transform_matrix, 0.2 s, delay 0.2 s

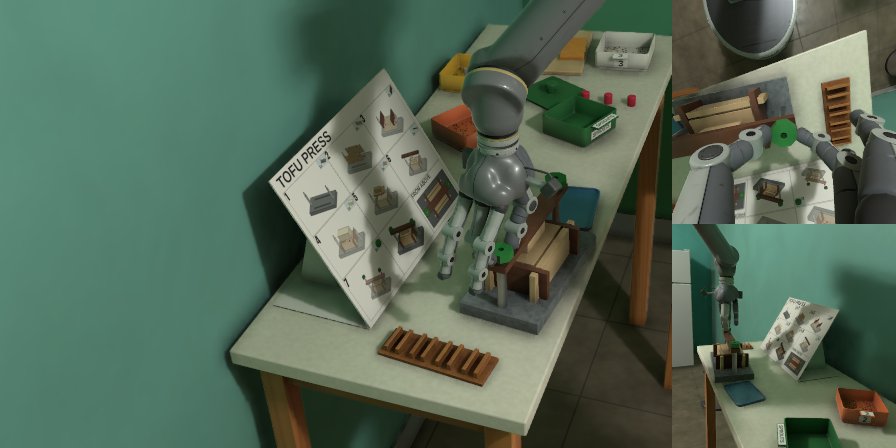R 503 111 144, 0 1 -100, 25 97 1, 30, tips 0 -28 175, 30 94 176, 0 25 178, -30 95 176. Base. Camera -20 1197 1015, 51 -66 -55, -83 -54 -12
matrix: -0.969 0.245 0.004 0.503 0.246 0.969 0.005 0.111 -0.003 0.006 -1.000 0.144; gripper: 0.030; thumb: 0.000 -0.028 0.175; index: 0.030 0.094 0.176; middle: 0.000 0.025 0.178; ring: -0.030 0.095 0.176
base: 0.000 0.000 0.000

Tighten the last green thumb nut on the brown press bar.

matrix: -0.964 0.266 0.001 0.502 0.266 0.964 0.004 0.111 0.000 0.004 -1.000 0.145; gripper: 0.034; thumb: 0.000 -0.031 0.175; middle: 0.000 0.028 0.178
